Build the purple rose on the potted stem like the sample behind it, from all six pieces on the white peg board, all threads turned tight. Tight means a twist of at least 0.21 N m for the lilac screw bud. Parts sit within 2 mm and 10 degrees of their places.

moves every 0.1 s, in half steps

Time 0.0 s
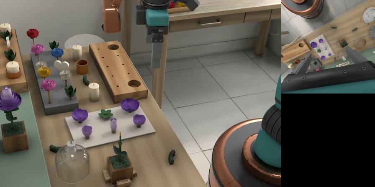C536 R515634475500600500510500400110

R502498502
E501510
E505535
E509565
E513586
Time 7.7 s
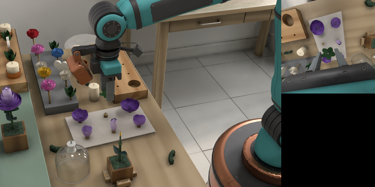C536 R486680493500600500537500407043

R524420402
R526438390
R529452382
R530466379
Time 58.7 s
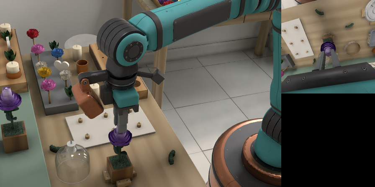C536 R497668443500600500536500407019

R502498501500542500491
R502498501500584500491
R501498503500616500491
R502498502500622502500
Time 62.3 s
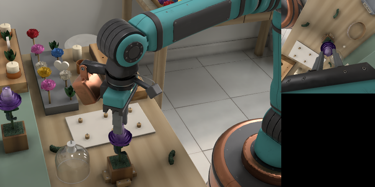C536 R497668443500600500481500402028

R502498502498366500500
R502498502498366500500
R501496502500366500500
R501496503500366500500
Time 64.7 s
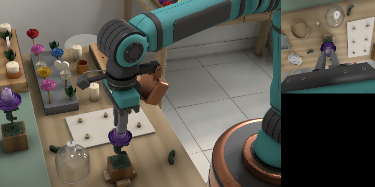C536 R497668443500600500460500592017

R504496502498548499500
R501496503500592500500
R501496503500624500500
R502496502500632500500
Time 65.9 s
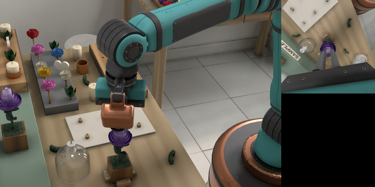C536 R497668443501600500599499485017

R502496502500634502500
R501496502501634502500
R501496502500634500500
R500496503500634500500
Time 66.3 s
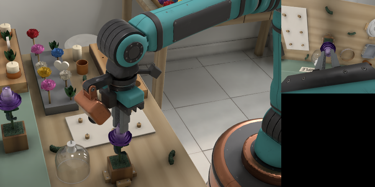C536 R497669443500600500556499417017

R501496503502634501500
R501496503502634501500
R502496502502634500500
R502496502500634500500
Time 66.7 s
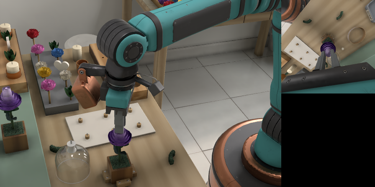C536 R497669443500600500475500403017

R503496503500634500500
R504496503500634500500
R502496503500634500500
R502496501501634498500
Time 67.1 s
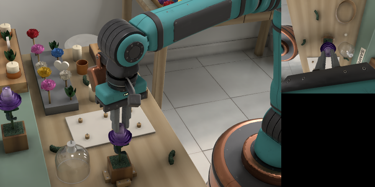C536 R497669443500600499411499454017

R502496501501634498500
R501496502501634498500
R502496502500634500500
R502496502500626500500
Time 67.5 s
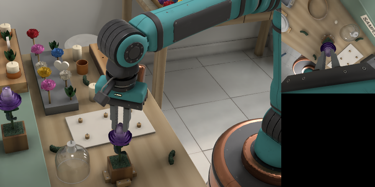C536 R497669443500600500406500535017

R503496501500586500500
R501496502500542500500
hold
hold
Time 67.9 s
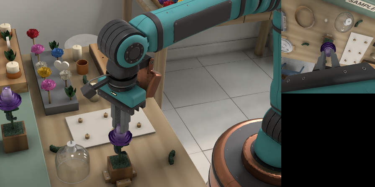C536 R497669443500600500426500568017

hold
hold
hold
R503494503
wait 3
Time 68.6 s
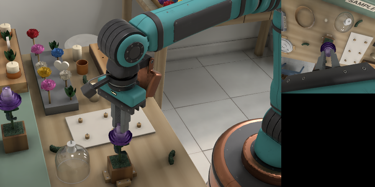C536 R497668443500600500426500567017

R501496501500500500511
hold
hold
hold
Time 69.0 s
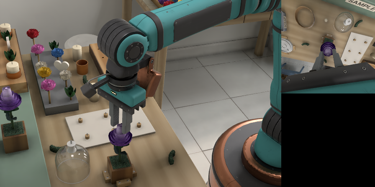C536 R497668443500600500426500567028

hold
R503496503500472500500
R503496503500426500500
R503496503500388500500
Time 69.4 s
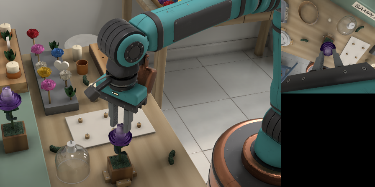C536 R497668443500600500411500546028

R501498502500370500500
R501498502500366500500
R500498502500366500500
R502496502500366500500
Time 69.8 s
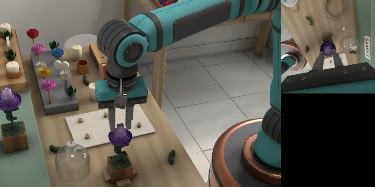C536 R497668443500600500406500465028

R501496502500366500500
R503496504500366500500
R503498502499366502500
R503498503498366501500
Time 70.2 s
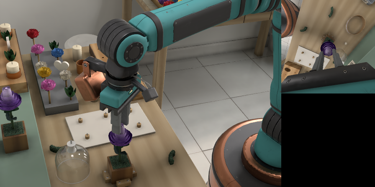C536 R497668443500600500463500407028

R501496502498366501500
R501496502500366500500
R502496502500366500500
R502498502500366500500
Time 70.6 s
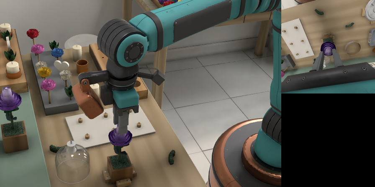C536 R497668443500600500545500411028

R503496503500368500500
R501498503500368500500
R501496501500366500500
R501498502499366498500
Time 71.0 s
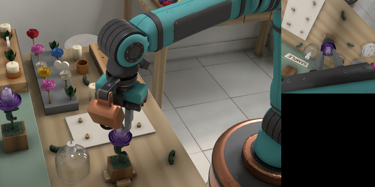C536 R497668443500600500596500473028

R503496501499366498500
R502496502500366500500
R502496502500366500500
R501496502500366500500
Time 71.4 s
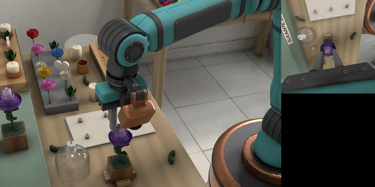C536 R497668443500600500584500554028

R501498503500366500500
R500498503500366500500
R503498503500366500500
R502496504500368500500
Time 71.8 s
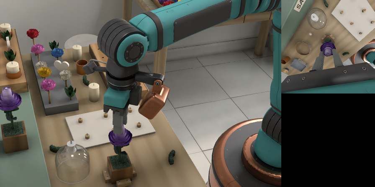C536 R497668443500600500516500599028

R502496501500368500500
R502496502500396500500
R502498500500440500500
hold
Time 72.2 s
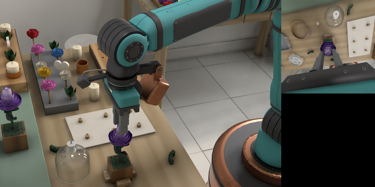C536 R497668443500600500460500592028

R501496503500496500472
hold
hold
hold
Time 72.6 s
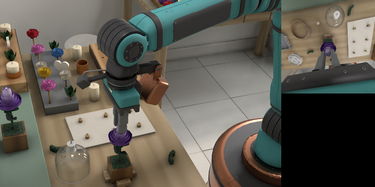C536 R497668443500600500460500592018

hold
R502496501500530500500
R502496501500574500500
R503496503500614500500
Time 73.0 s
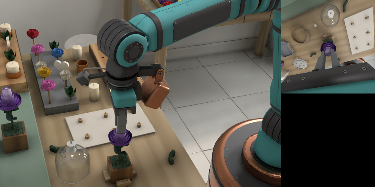C536 R497668443500600500486500599018

R503496503500630500500
R502496502500614500500
R502496502500584500500
R501496502500558500500
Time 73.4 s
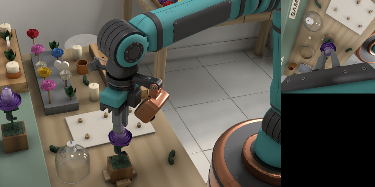C536 R497668443500600500549500587018

R502496504500546500500
R502496503500544500500
R502496503500544500500
R501496502500560500500
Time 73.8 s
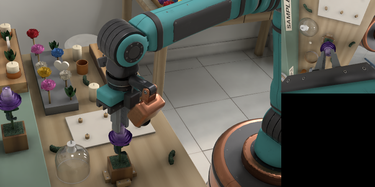C536 R497668443500600500572500570018

R501496501500590500500
R502496501500616500500
R503496502499630502500
R501496503499616502500
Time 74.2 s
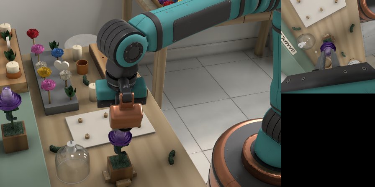C536 R497668443500600500600500507018

R502496502500588502500
R500496502500560500500
R500496502500546500500
R500496502500544502500
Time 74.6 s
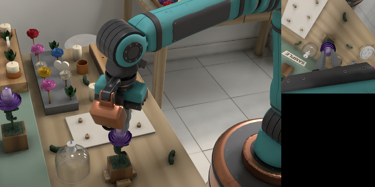C536 R497668443501600500595499467018

R503496503501544502500
R503496503501558502500
R502496504501586502500
R501496502500614500500
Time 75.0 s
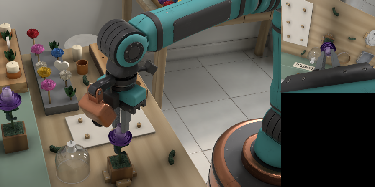C536 R497669443500600500572500431018

R501496502500630500500
R502496501502634501500
R501496503502634501500
R501496502499618502500
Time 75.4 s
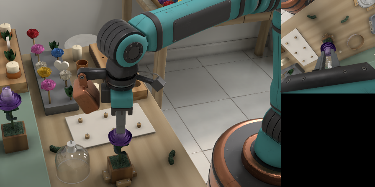C536 R497669443501600500498500400018

R502496504500590502500
R502496502500562502500
R502496501502548500500
R501496502502544499500
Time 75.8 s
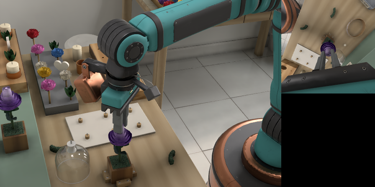C536 R497669443500600500458500409018

R502496504500544500500
R502496504500554500500
R502498503500584500500
R501498502500612500500
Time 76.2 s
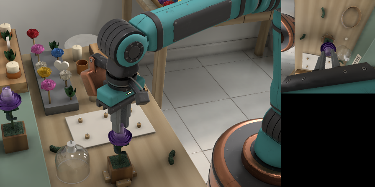C536 R497669443500600499425500434018

R501498501500628500500
R502498501500632500500
R501498503500634500500
R502496502500634500500
